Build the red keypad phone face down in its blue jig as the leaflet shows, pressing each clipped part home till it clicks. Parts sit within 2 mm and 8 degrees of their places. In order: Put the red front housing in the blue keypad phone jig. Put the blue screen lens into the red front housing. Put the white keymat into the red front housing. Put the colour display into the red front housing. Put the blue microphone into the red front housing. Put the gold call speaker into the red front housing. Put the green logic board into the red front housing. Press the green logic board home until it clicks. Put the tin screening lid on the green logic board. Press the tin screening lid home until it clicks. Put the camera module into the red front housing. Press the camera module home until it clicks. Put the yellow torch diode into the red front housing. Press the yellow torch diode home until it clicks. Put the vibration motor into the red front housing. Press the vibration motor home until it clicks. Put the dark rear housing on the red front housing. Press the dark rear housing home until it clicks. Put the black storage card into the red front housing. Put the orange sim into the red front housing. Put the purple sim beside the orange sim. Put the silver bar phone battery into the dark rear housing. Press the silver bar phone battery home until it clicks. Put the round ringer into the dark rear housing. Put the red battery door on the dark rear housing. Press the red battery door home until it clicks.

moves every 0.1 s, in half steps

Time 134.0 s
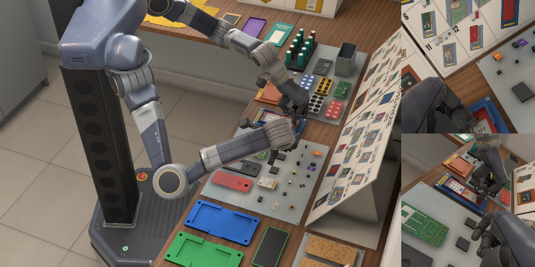C543 R534793532488599507542499591029t515516607i516578607m507543574r490540566l479539560e463770488 L554803577497599488409502541000t521456580i517453624m506456574r490460566l478462559e500774664

hold
hold
R486504513 Li500498501
R474508528e482514504
R459514541e473522507
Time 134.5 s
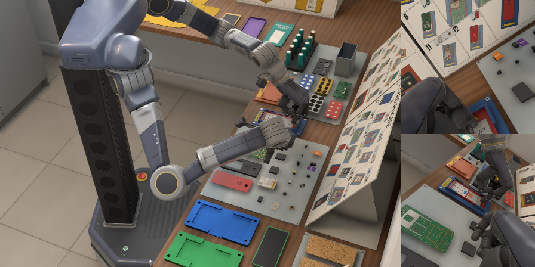C543 R531795535488599507542499591029t515516607i516578607m507543574r490540566l479539560e461772489 L554803577497599488409502541000t521456580i518453624m506456574r490460566l478462559e500774664

R448516551500502500500
R443518555
R446518554 Li499499500
R456516544
R469512532 L499496503
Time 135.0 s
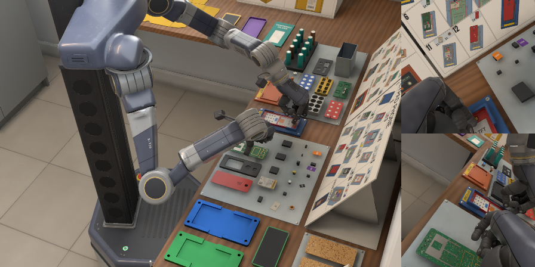C543 R517800548488599507542499591029t515516607i516578607m507543574r490540566l479539560e451781494 L554803577497599488409502541000t521456580i517452624m506456574r490460566l478462559e500774664

R482506517 L496480506i499498501
R494500506 L490462514i500501500e507486515
L472458537499502492500i500501500
L455460560499506485500
L442462572498506482500
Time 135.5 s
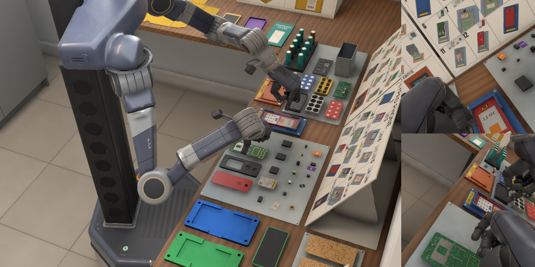C543 R516800550488599507542499591029t515516607i516578607m507543574r490540566l479539560e449782496 L547793587504599487410509544000t521456580i517452625m506456574r490460566l478462559e496775671

L438462580497506480500e425528565
L437464583497506480500e414526565
L436464581500508481500
L440464577500508481500
L444468572499506484500
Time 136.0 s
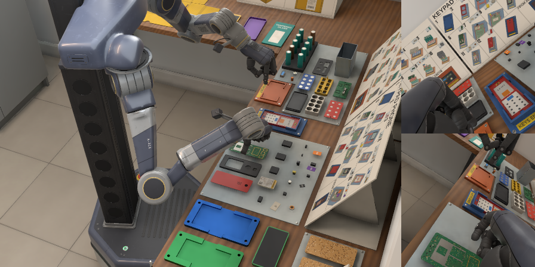C543 R516800550488599507542499591029t515516607i516578607m507543574r490540566l479539560e450782496 L531783608522596484417527548000t521456580i517452625m506456574r490460566l478462559e471783687

L455474555498504488500
L469482538499504492500e440492529
L484492520501502496500e470490518
L494498506
hold
